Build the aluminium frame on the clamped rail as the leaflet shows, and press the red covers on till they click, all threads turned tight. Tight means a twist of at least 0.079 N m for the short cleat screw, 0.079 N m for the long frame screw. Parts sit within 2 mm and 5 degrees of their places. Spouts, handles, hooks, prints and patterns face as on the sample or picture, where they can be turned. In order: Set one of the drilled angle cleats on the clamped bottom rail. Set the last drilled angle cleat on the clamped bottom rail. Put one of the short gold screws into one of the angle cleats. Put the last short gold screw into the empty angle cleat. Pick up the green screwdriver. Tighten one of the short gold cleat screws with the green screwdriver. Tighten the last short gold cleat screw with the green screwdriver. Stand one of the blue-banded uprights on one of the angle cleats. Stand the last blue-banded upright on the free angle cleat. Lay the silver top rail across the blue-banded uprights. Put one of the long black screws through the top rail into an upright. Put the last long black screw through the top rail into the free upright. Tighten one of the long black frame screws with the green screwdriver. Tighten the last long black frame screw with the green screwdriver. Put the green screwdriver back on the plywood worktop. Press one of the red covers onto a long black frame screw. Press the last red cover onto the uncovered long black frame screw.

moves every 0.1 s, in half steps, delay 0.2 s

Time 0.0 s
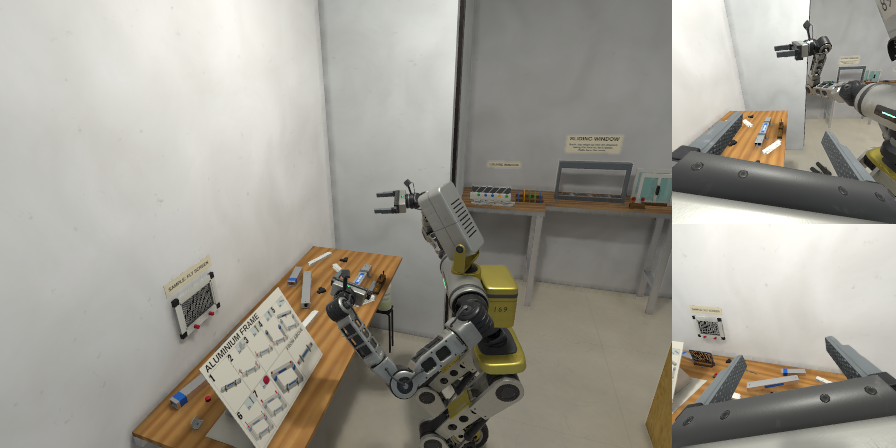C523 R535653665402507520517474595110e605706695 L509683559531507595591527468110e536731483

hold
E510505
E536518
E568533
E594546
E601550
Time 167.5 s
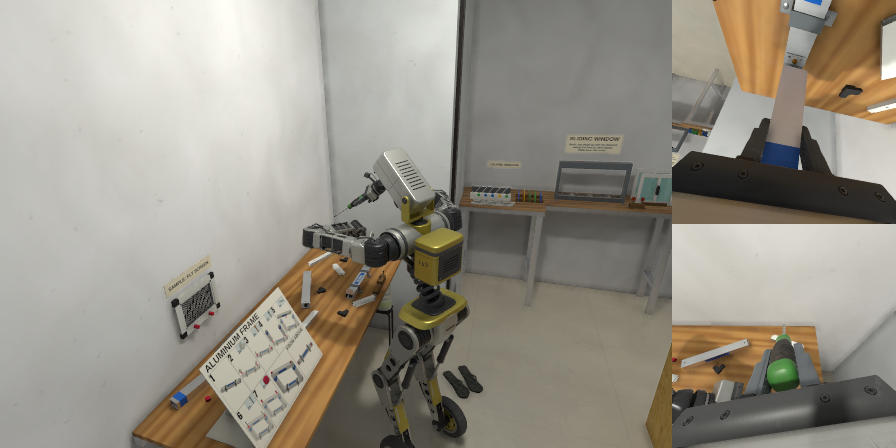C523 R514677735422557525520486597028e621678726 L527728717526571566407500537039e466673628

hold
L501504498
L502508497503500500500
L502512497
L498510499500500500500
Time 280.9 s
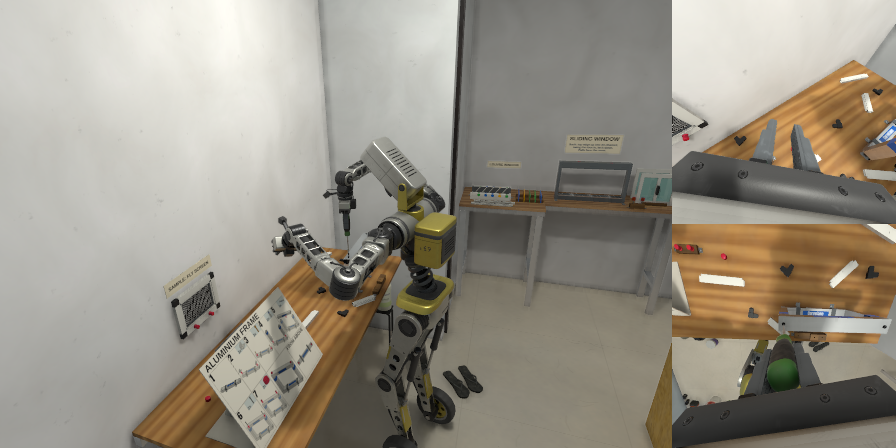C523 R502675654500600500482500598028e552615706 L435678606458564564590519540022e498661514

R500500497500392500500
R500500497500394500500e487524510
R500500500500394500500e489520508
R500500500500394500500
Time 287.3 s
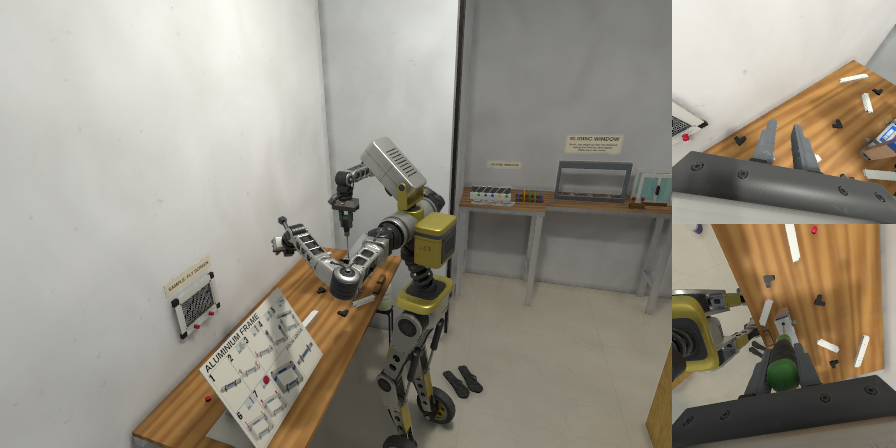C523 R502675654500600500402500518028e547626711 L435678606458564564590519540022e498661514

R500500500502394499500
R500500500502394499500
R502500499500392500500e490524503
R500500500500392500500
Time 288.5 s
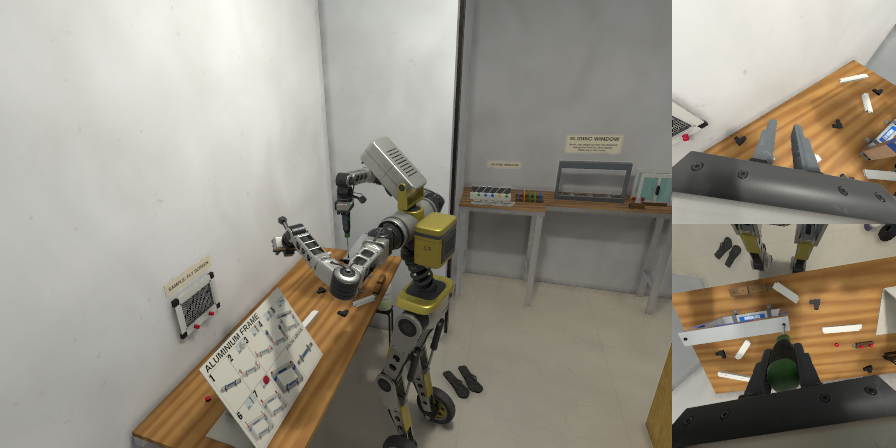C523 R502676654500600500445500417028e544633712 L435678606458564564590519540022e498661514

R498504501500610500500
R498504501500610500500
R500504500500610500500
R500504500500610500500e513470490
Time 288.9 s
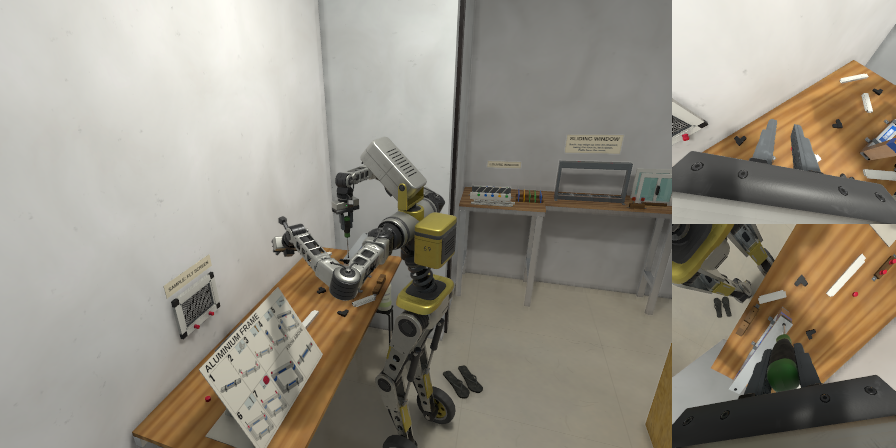C523 R502676654500600500404500473028e546627711 L435678606458564564590519540022e498661514

R500504500500610500500
R500504500500610500500
R500504500500608500500
R500504500500608500500
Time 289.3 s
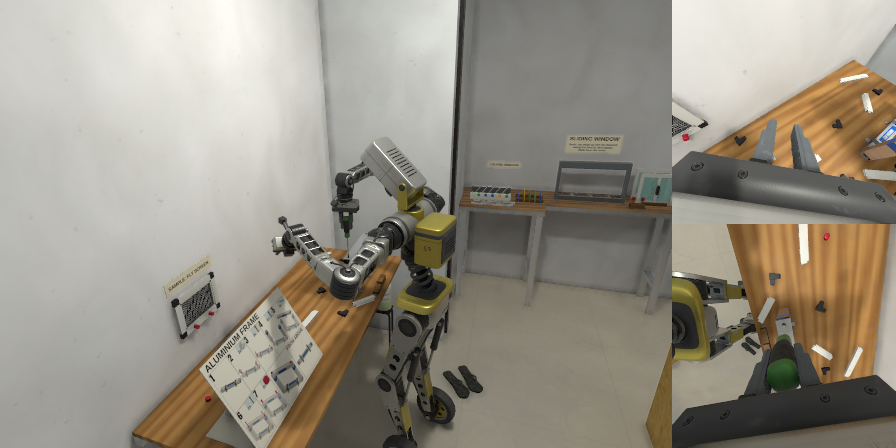C523 R502676654500600500414500551028e549621709 L435678606458564564590519540022e498661514

R500504500500610500500
R500504500500610500500
R500504500502610499500
R500504500502610499500
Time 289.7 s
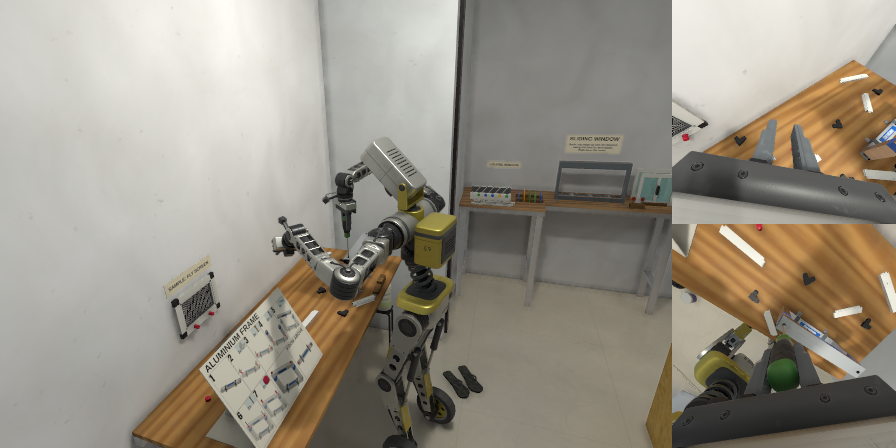C523 R502676654500600500487500599028e552615706 L435678606458564564590519540022e498661514

R500504500500610500500
R501504502500610500500
R501504502500610500500e519466468
R500504500502610499500
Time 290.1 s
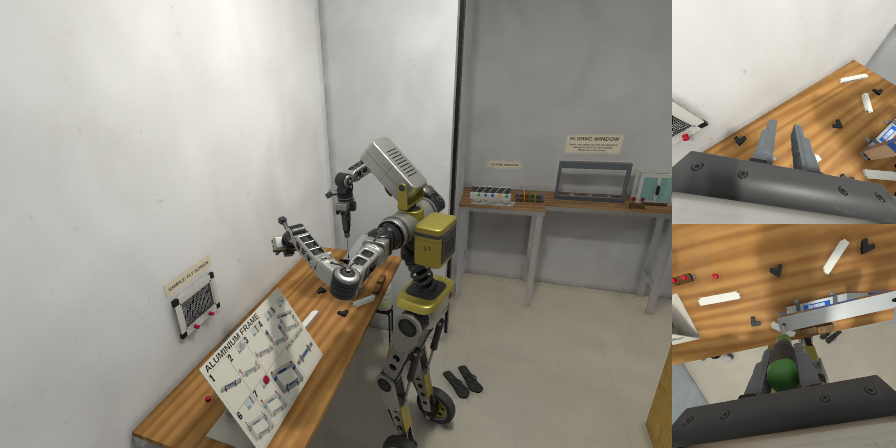C523 R502677654500600500555501584028e555609702 L435678606458564564590519540022e498661514

R500504500502610499500
R500504500500610500500
R501504502500608500500
R500504500500602500500
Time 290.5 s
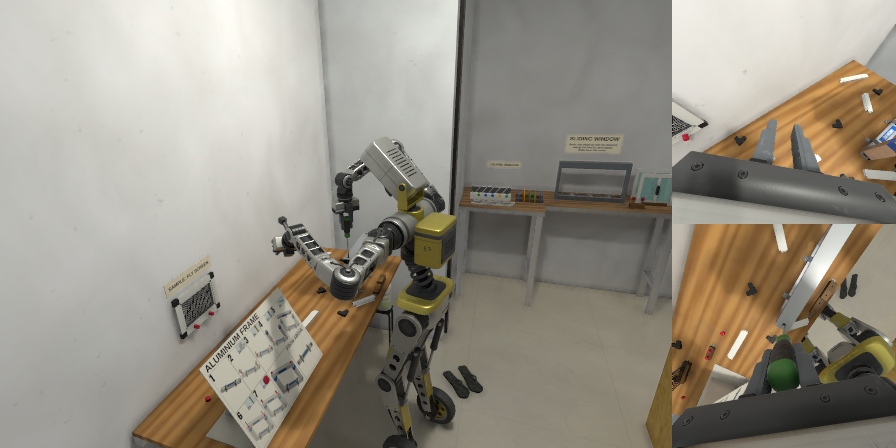C523 R502677654500600500598500518028e559602694 L435678606458564564590519540022e498661514

R500504500502566499500
hold
hold
R501504502500502500500
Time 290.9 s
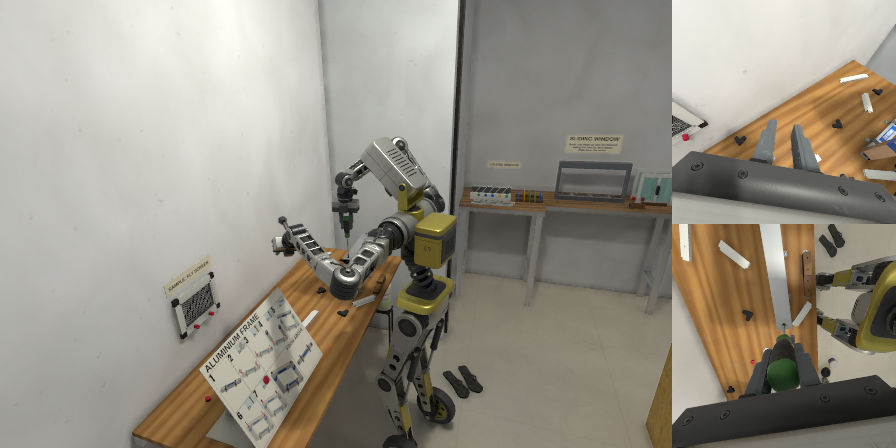C523 R502677654500600500596500470028e561599689 L435678606458564564590519540022e498661514

hold
R500502500
R500496500502496499500
R500490500502486499500
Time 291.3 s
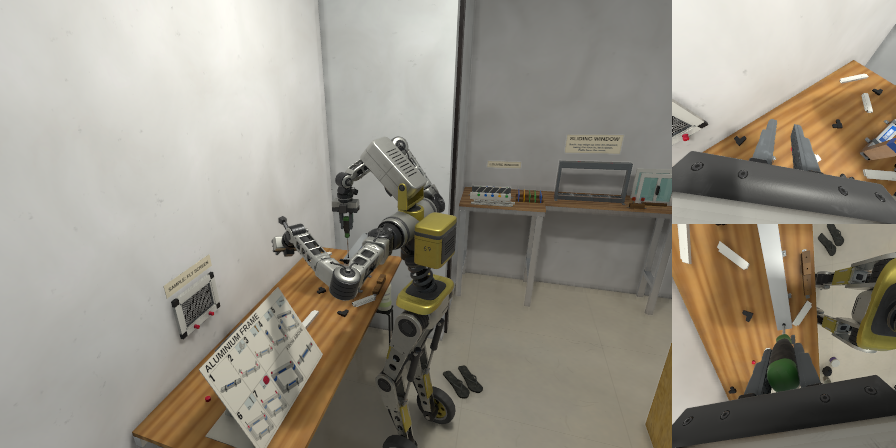C523 R502677654499600500595500470028e562599689 L435678606458564564590519540022e498661514

R500490500500450500500e496506515
R500494500498414501500
R501500502500398500500
R498500501500394500500
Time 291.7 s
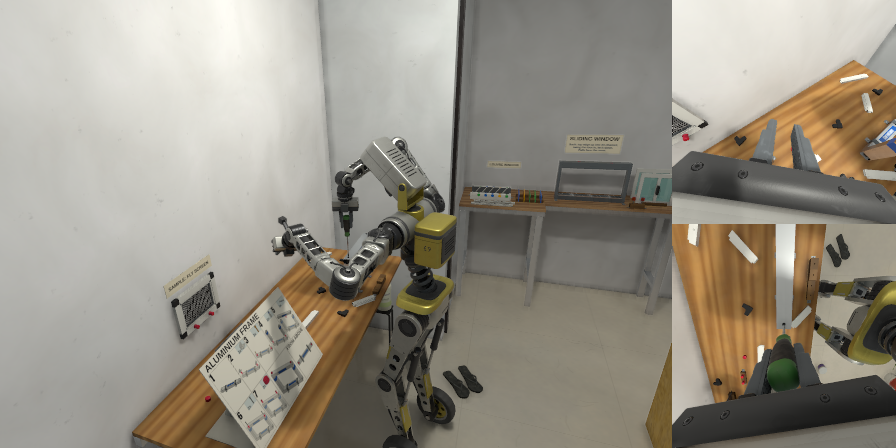C523 R502675654500600500600500506028e560601692 L435678606458564564590519540022e498661514

R498500501500394500500
R500500500500394500500
R500500500500394500500
R500500500500394500500e482530523
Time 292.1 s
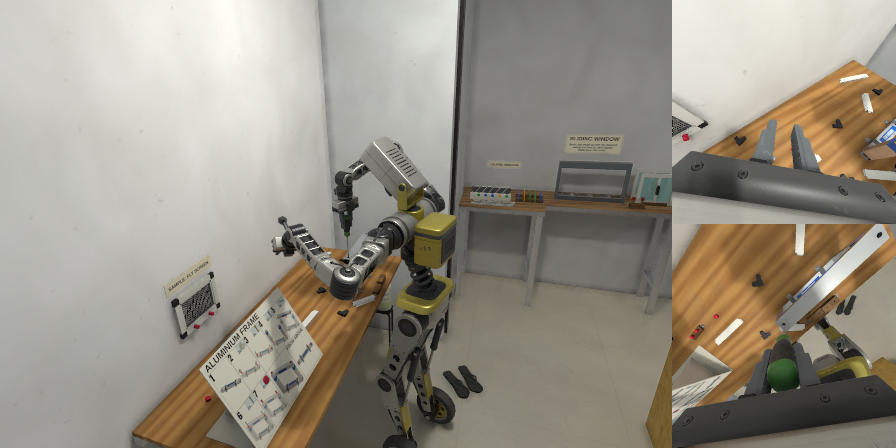C523 R502675654500600500566500575028e556608701 L435678606458564564590519540022e498661514

R500500500500394500500
R500500500500394500500
R500500500500392500500
R499500498500392500500e484528515
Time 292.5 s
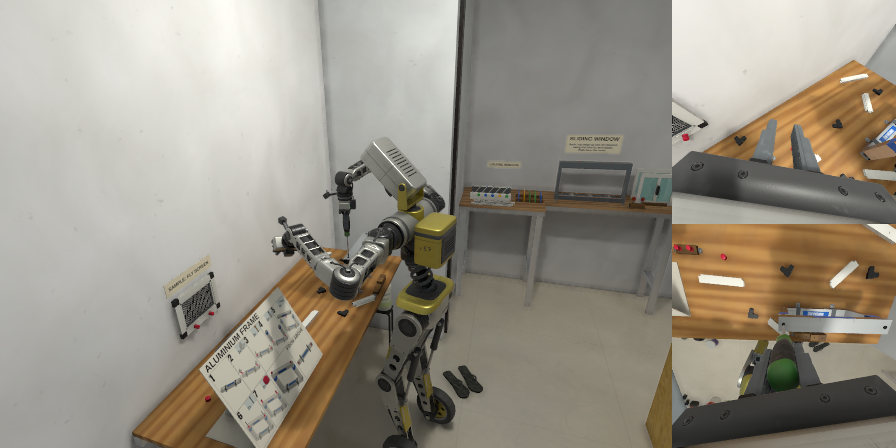C523 R502675655500600500482500598028e552615706 L435678606458564564590519540022e498661514

R499500498500394500500
R502500499500394500500
R500500500500394500500
R500500500500394500500
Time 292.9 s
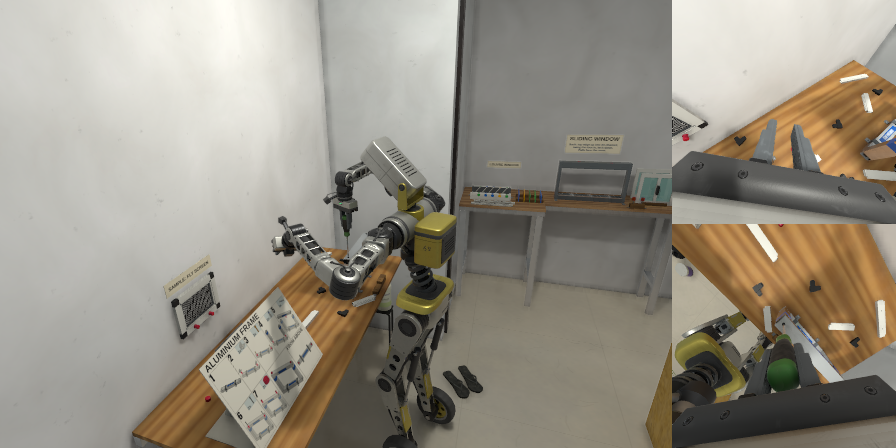C523 R502675654500600500422500563028e549621709 L435678606458564564590519540022e498660514

R500500500500394500500e488526507
R502500499500392500500
R502500499500392500500
R500500500502394499500
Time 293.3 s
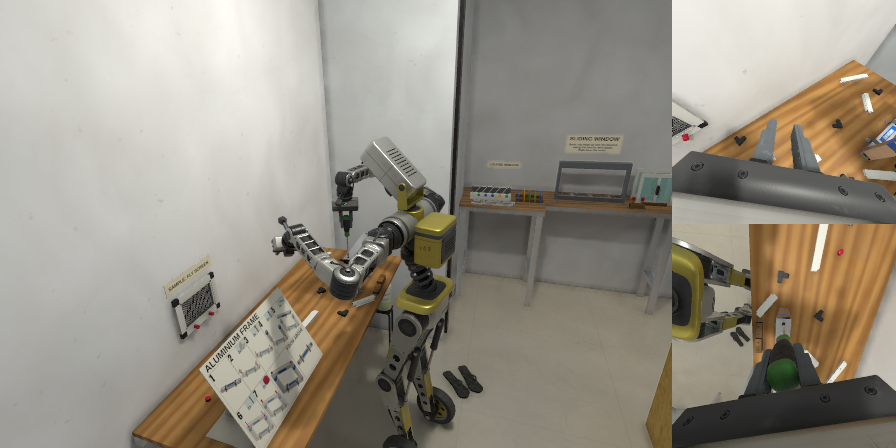C523 R502675654500600500401500488028e546628711 L435678606458564564590519540022e498661514

R500500500502394499500
R500500500500394500500e491520502
R500500500500392500500
R500500500500400500500e496510501
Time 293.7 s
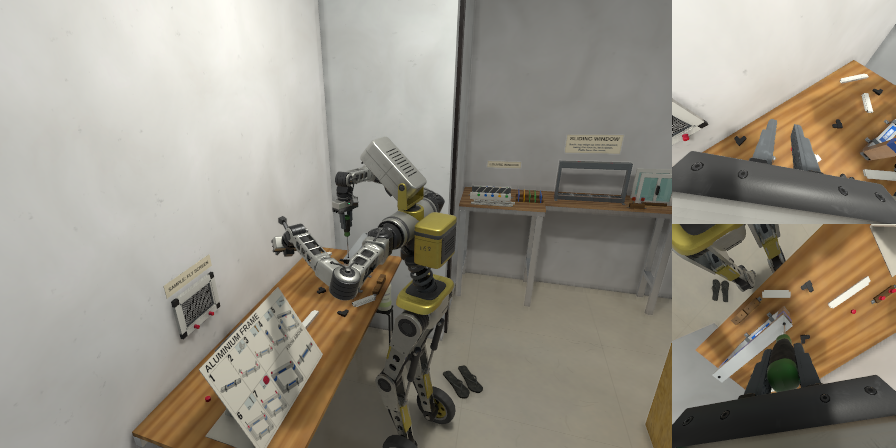C523 R502675654500600500448500415028e543633712 L435678606458564564590519540022e498661514

R500506500500438500500e501500502
R500512500500486500500e507490502
R500508500500542500500e509482498
R500506500500584500500e510478497
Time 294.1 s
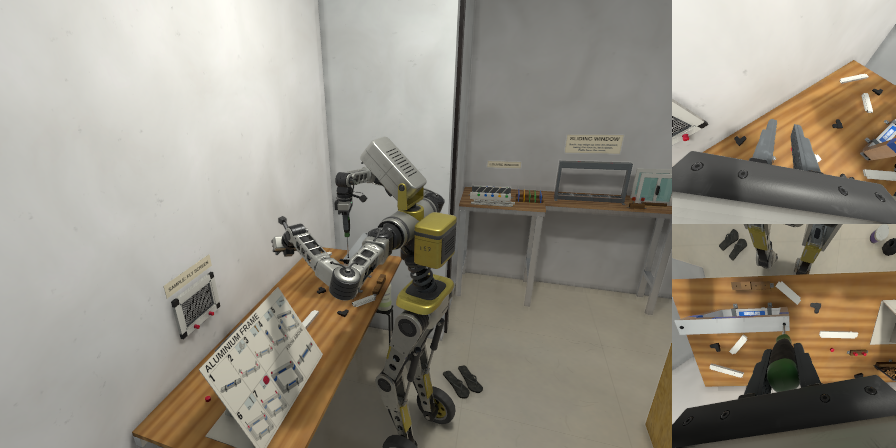C523 R502676654500600500481500402028e543634712 L435678606458564564590519540022e498661514

R500504500500604500500
R500504500500608500500
R500504500500610500500
R498504501500610500500e512470493
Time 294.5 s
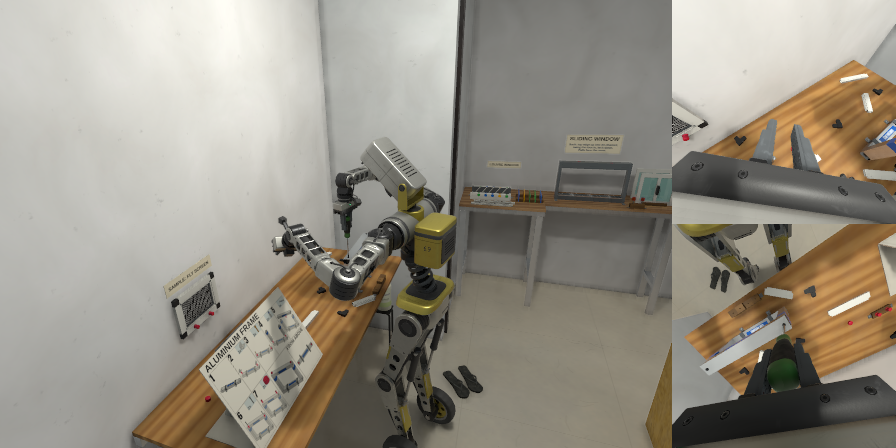C523 R502677654500600500416500445028e546629712 L435678606458564564590519540022e498661514

R498504501500608500500
R500504500500608500500
R500504500500610500500
R500504500500610500500
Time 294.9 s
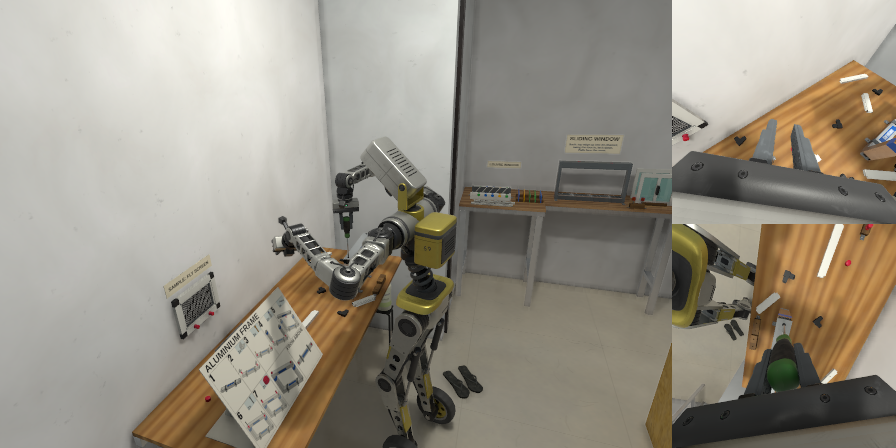C523 R502677654500600500401500513028e548623710 L435678606458564564590519540022e498661514

R500504500500608500500
R500504500502608499500
R500504500502608499500
R500504500500608500500
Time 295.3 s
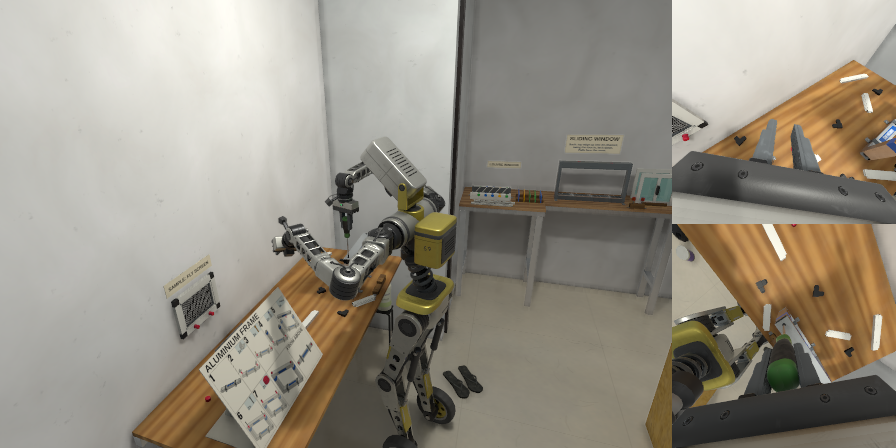C523 R502677654500600500441500581028e551617707 L435678606458564564590519540022e498661514

R501504502500608500500
R501504502500610500500
R500504500502610499500e517466470
R500504500502608499500
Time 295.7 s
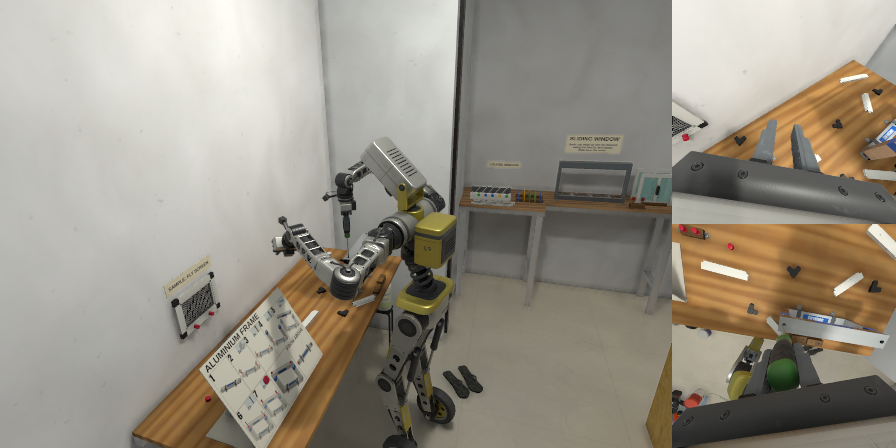C523 R502677654500600499518501598028e554611704 L435678606458564564590519540022e498661514

R500504500502608499500
R501504502500608500500
R501504502500610500500e519466458
R500504500502610499500
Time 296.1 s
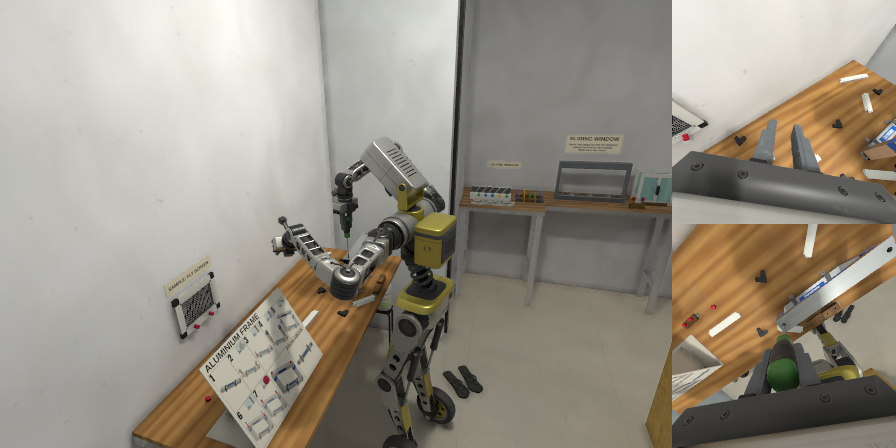C523 R502677654500600499588501547028e558604697 L435678606458564564590519540022e498661514

R502504499502608499500
R500504500502600499500
R500504500500564500500
R500504500500524500500
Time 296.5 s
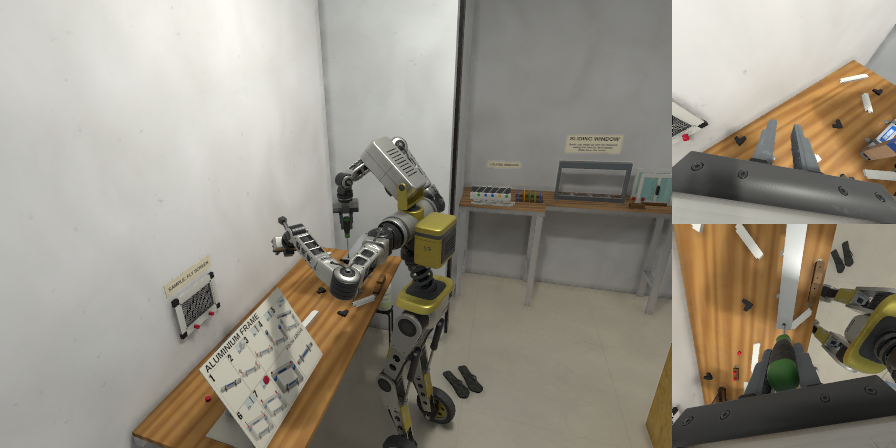C523 R502677654500600500597500474028e562598687 L435678606458564564590519540022e498660514

hold
hold
R500496500502496499500
R500490500500484500500
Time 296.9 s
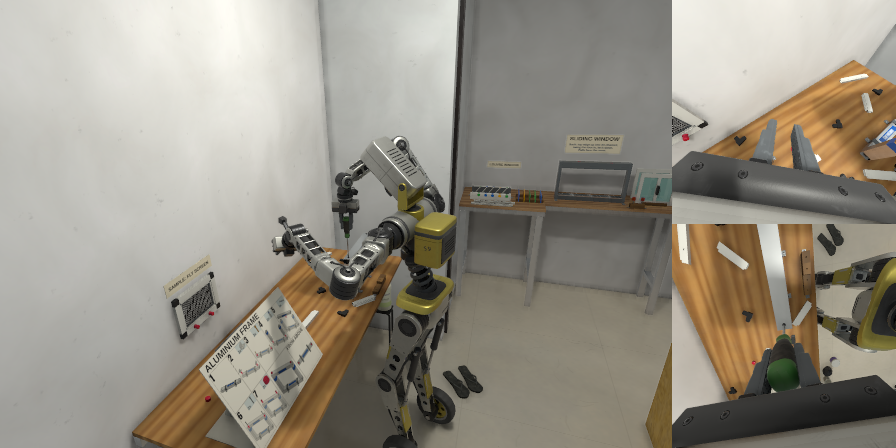C523 R502677654500600500595500469028e562597686 L435678606458564564590519540022e498660514

R500490500500450500500
R501494502500414500500
R500500500500396500500
R500500500500394500500
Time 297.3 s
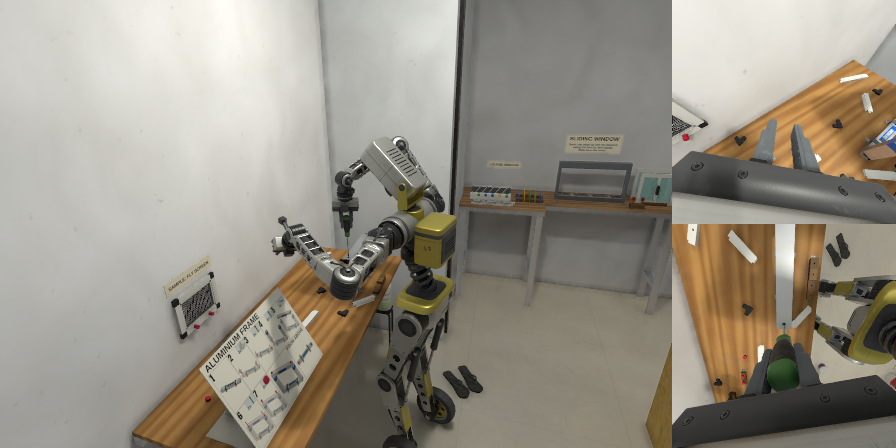C523 R502675654500600500599500515028e561599691 L435678606458564564590519540022e498660514

R500500500500394500500e484528535
R500500500500394500500
R500500500500394500500
R500500500500394500500
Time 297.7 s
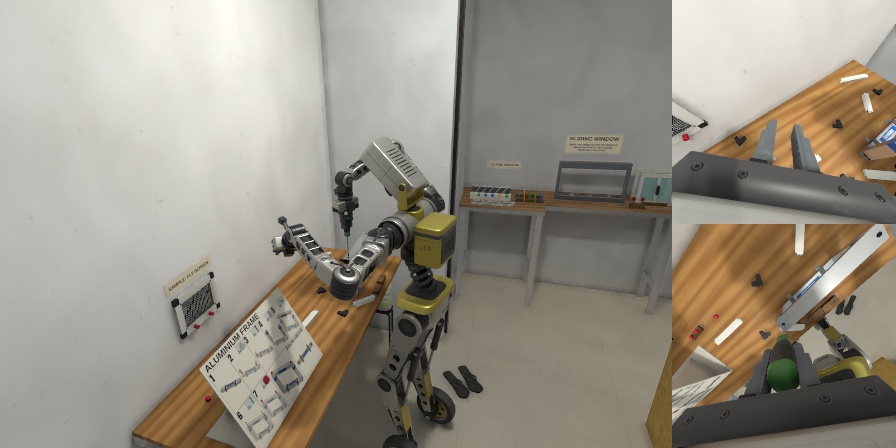C523 R502676654500600500566500575028e557606699 L435678606458564564590519540022e498661514

R500500500500394500500e484530525
R499500498500392500500
R499500498500392500500
R500500500500394500500
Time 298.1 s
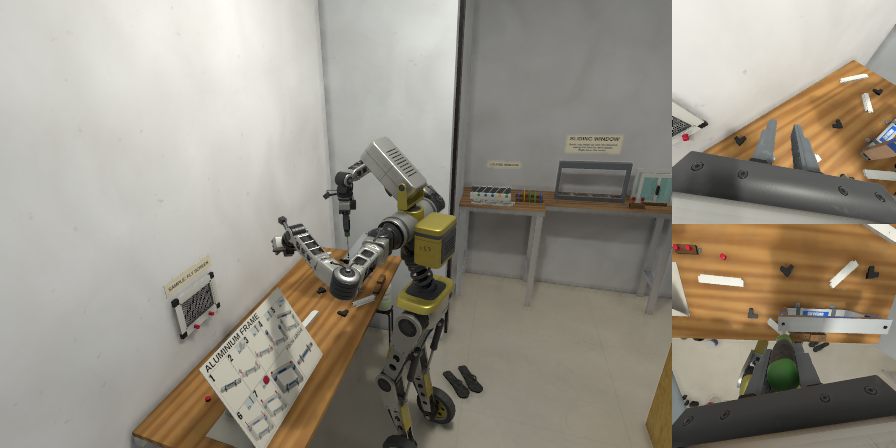C523 R502675654500600500491500600028e553613705 L435678606458564564590519540022e498661514

R500500500500394500500e486528515
R500500500500394500500
R500500500500394500500
R500500500500394500500
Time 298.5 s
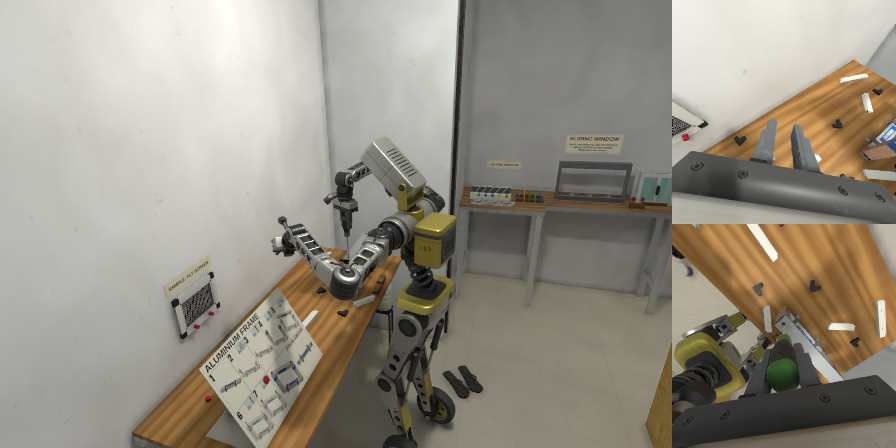C523 R502675654500600500422500563028e550620708 L435678606458564564590519540022e498661514

R500500500500392500500
R502500499502392499500e488524507
R502500499502394499500
R500500500500394500500
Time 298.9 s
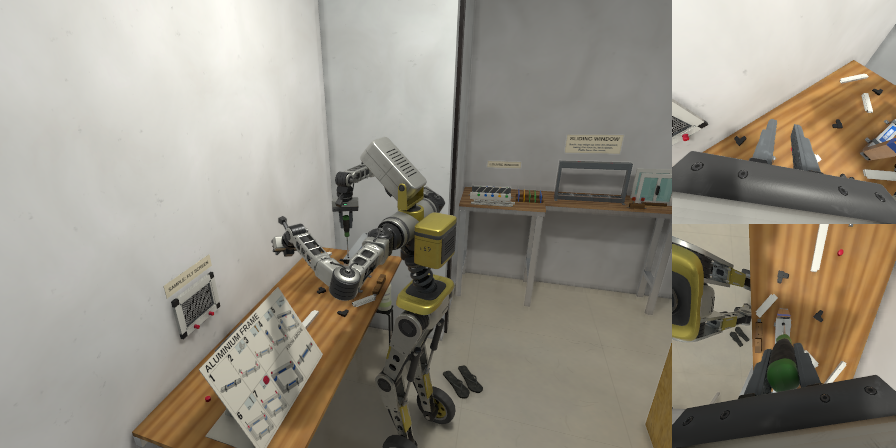C523 R502676654500600500401500488028e547626711 L435678607458564564590519540022e498661514

R500500500499394498500
R500500500500394500500e490522503
R500500500500392500500
R502500499500400500500
